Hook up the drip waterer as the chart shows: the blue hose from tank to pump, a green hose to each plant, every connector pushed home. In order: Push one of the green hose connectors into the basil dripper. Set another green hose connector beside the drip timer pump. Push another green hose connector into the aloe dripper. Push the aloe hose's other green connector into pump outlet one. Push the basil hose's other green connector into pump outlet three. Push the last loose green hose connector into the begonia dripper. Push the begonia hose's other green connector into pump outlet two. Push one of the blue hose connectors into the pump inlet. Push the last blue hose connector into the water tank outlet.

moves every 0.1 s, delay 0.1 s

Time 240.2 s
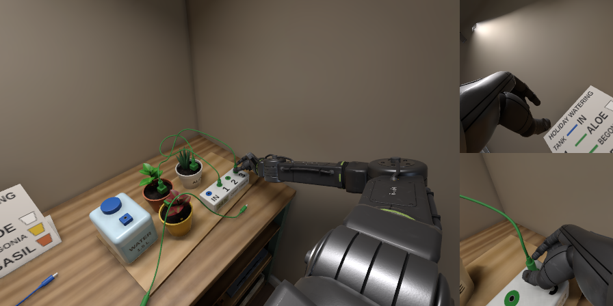C537 R508632403426564521527501596012t513523605i513556605m506537558r492533553l483533546e585575324 L379592274442553561523583450014t513479605i513442605m506463562r492467555l482466549e440628180 E454537

Rl500500503
Rm500500502
R499499499r500501501l500500501
R498500500m500500502l500500501
R498501500r500501501
R498501500
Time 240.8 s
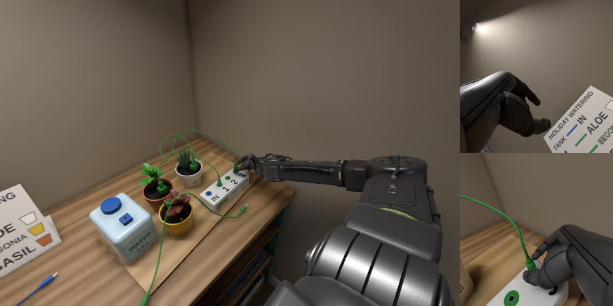C537 R508632403426564520527501596011t513523605i513556605m506537561r492534555l482533549e585575325 L379592274442553561523583450014t513479605i513442605m506463562r492467555l482466549e440628180 E454537

hold
hold
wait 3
Rt500503500i500498500
Rt500505500i500496500
Rt500505500i500495500
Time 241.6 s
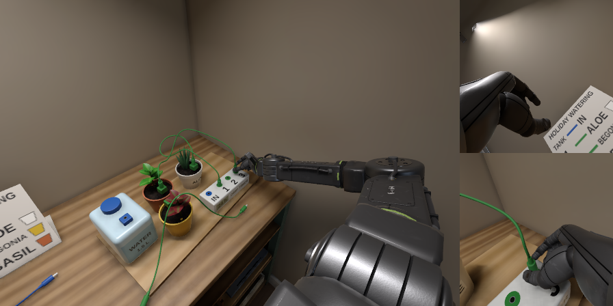C537 R507633403426564520527501596010t513524605i513555605m506537562r492534555l482533550e584576325 L379592274442553561523583450014t513479605i513442605m506463562r492467555l482466549e440628180 E454537

Rt500505500i500495500
Rt500503499i500498499
Rt501512496i502489496m500500499r500500499l500500499
Rt502522491i504479491m500500497r500500497l500500498
R501499499t503527487i505474487
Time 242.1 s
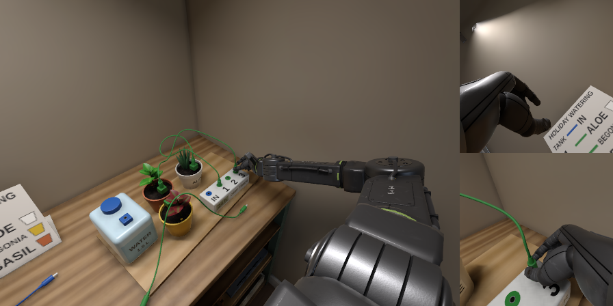C537 R507633403426564520527501596003t513529604i513551605m506537561r492534555l482533550e584576325 L379592274442553561523583450014t513479605i513442605m506463562r492467555l482466549e440628180 E454537

Rm500500497l501500498
Rt503527487i505475487m500500497r500500498l501500498
Rr500500498
Rm500500497r500500498l500500498
hold
Rt503525488m500500498r500500498l500500498
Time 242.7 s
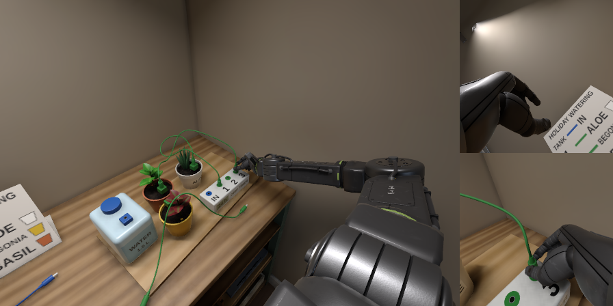C537 R508633404426564520527501596001t513530604i514550605m506537556r492534551l483533546e584576325 L379592274442553561523583450014t513479605i513442605m506463562r492467555l482466549e440628180 E454537

Rm500500498r500500498
R500500498
R500501497
R500502496t503526488m500501499r499501499l500501499
R501503496
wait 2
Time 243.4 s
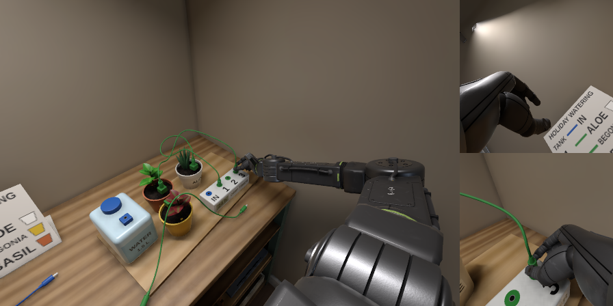C537 R508633403426564520527501596002t513530604i514550605m506538553r492534548l482534544e584576325 L379592274442553561523583450014t513479605i513442605m506463562r492467555l482466549e440628181 E454537

Rr500501499l500501499
hold
hold
R499503498503500499500
R499504497506500498500
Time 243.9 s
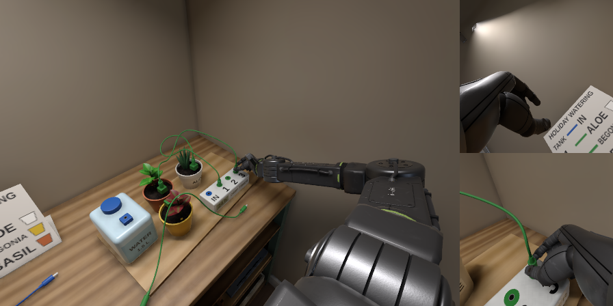C537 R508633403426564520527500596002t513530604i514550605m506538553r491535547l482535543e585576325 L379592274442553561523583450014t513479605i513442605m506463562r492467555l482466549e440628181 E454537

R500505497507500498500
R501505497505500498500
R501506498
R501505499501501499500
hold
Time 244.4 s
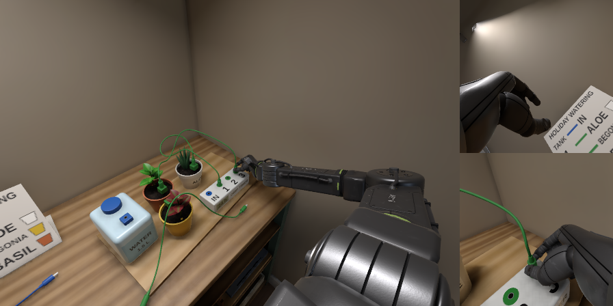C537 R508634403427564525527493596002t514530604i514550605m506538553r491535547l482535543e585581323 L379592274442553561523583450014t513479605i513442605m506463562r492467555l482466549e440628181 E454537

hold
hold
R501506499
R501507499499500500500
hold
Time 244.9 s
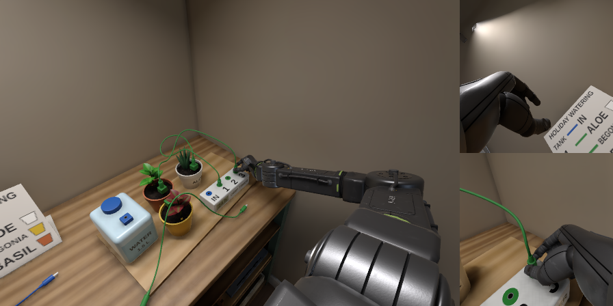C537 R508634403428564526527492596002t515530604i514550605m506538553r491535547l482535543e585582323 L379592274442553561523583450014t513479605i513442605m506463562r492467555l482466549e440628181 E454537

hold
hold
R501507499500500499500
R501508499501500499500e498505500
hold
R501508499
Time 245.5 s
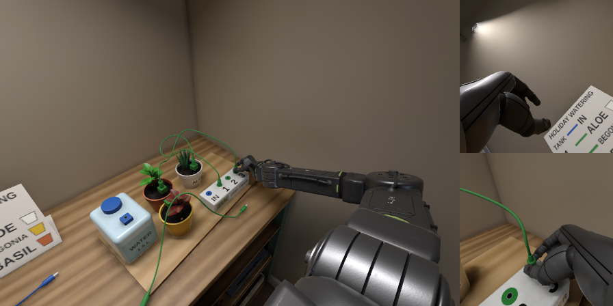C537 R508634404428564526527492596001t516530604i514550605m506538553r491535547l482535543e585582323 L379592274442553562523583450014t513479605i513442605m506463562r492467555l482466549e440628181 E454537

Rt499525488r500501500
hold
hold
hold
R500503499497500500500
R500502499495500501500
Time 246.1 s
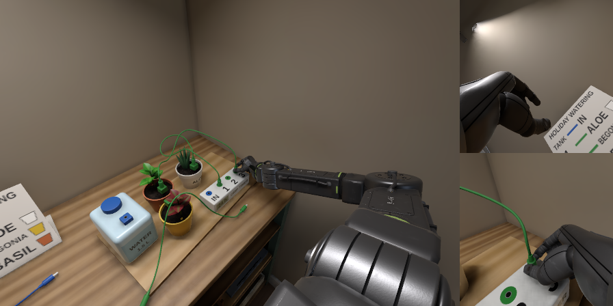C537 R508635403428564526527491596001t516530604i514550605m506538553r492536547l482535543e584582323 L379592274442553561523583450014t513479605i513442605m506463562r492467555l482466549e440628181 E454537

R500500499493500502500t498524488
R501499499492500502500
R501498499
R501498499
hold
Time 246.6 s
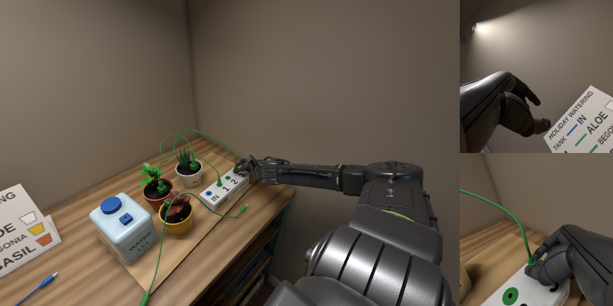C537 R508634403427564521527499596002t513530604i514549605m506538553r492536547l482535543e584578324 L379592274442553561523583450014t513479605i513442605m506463562r492467555l482466549e440628181 E454537

R501500498t500519493i503481492
Rt500507498i501493498
Rt500499500i499500500
Rt500499500i498501500
Rt500498500i500502500
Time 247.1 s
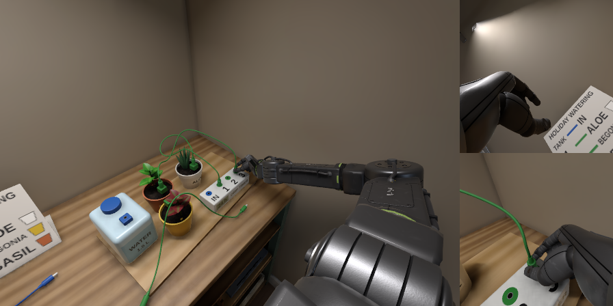C537 R508634403427565521527500596004t514528604i514551605m506538553r492536547l482535543e584577325 L379592274442553561523583450014t513479605i513442605m506463562r492467555l482466549e440628180 E454537

Rt500498500i500502500
Rt500497499i500502499
hold
Rt500497500i500501500m500499503r500500501l500499501
Rt499498501i499501501m500500505r500500503l500498504
R501498499i499501501r500499504l500499503
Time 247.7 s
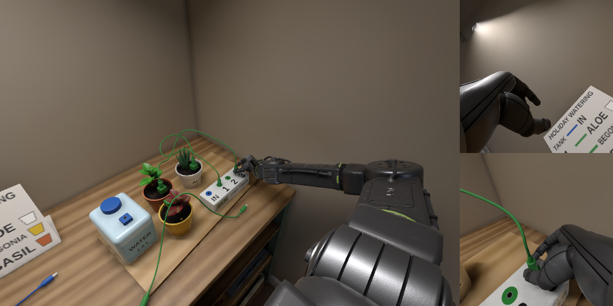C537 R508635403427565521527500596010t513524604i513554605m506538554r492536548l482535543e584577325 L379592274442553561523583450014t513479605i513442605m506463562r492467555l482466549e440628180 E454537

R506496497m499500503l501498503
R512491496t500497500i500503500m499498504r500498505l501498503
R519485493i500503500l501499503e513478495
R523476492m500499503e518475490
R520464492t500499500m500500502r500500502e520480485
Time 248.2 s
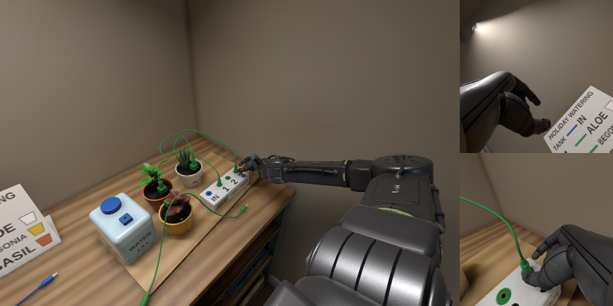C537 R512632402427565521527500596013t513521604i513557605m505536561r492534554l482532549e586573324 L379592274442553561523583450014t513479605i513442605m506463562r492467555l482466549e440628180 E454537

R515452494l500500501e521486481
R509442496e519493480
R505437498l500500501e515500482
R502440499e510508485
R501447498e506511489
